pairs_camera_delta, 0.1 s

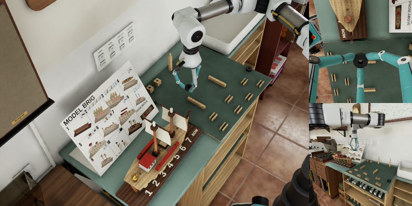R 143 -67 1424, 4 64 77, -30 -72 62, 26, tips 0 -19 198, 17 10 199, -17 10 199. Base. Camera 2112, -6 -64 -76

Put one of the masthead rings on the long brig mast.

position x=-31 y=+19 z=-62 rotation rx=-0.1 ry=-0.1 rz=+0.1 grip=-15 thumb thumb_x=+0 thumb_y=+14 thumb_z=-4 index index_x=-20 index_y=-12 index_z=-8 middle middle_x=+19 middle_y=-11 middle_z=-7
